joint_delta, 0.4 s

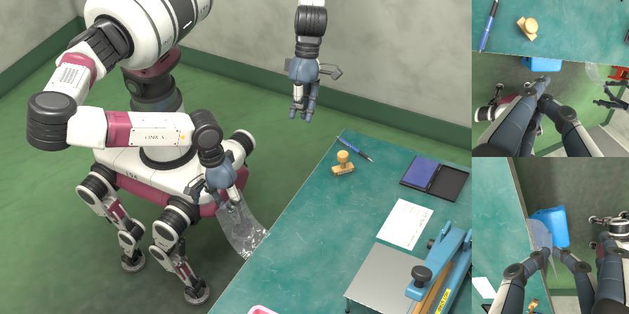R joints 133 60 47 117 -90 -66 -122, 524 -324 108, 11 -1 -99, -99 10 -11, 0, tips 0 -9 146, 23 83 143, 0 7 149, -23 83 143. L joints 135 18 51 102 -49 -36 150, 556 -18 174, 5 -42 -91, 6 -90 43, 0, tips 0 -23 137, 23 -9 156, 0 -32 157, -23 -9 156. Torso joints 145. Camera 1226 -1113 1268, -46 56 -69, 83 54 -12

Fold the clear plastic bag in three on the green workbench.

R464427522409614467444500t500513494i500494503m500480490r500494503 L386470532447480641497500t500492494i500500500m500513498r500500500
